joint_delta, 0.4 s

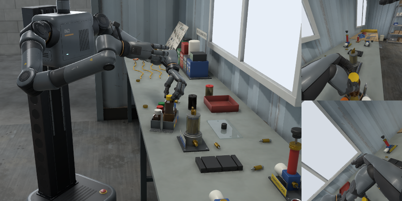R joints 34 45 -15 92 -79 47 -139, 615 -66 403, -8 97 -22, 100 7 -7, 96, tips 17 -13 122, 29 106 123, 6 107 125, -18 107 121. L joints 34 45 -40 103 55 -47 49, 630 62 162, -7 -57 -82, -98 18 -4, 25, tips 17 -23 124, 25 -65 125, 6 -64 125, -13 -42 57. Torso joints 689. Base. Camera 1397 -1333 692, -50 80 -33, 85 53 0

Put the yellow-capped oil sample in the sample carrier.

R500500500501500500500500 L495498498502493503503485t503473492i499513496m500513495r500500500 B500500500
